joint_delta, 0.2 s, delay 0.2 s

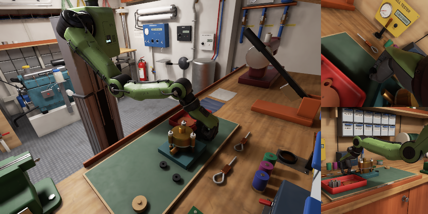R joints 39 3 62 -64 4, 695 -190 929, 0 0 -100, 100 -9 0, 8, tips 15 30 124, 15 63 125, 7 44 66, -10 42 58. Torso joints 802. Camera 772 -700 1347, -41 77 -48, 90 44 -6

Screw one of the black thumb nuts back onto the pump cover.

R504508616380511492t502519494i503481493m500500498r500501498
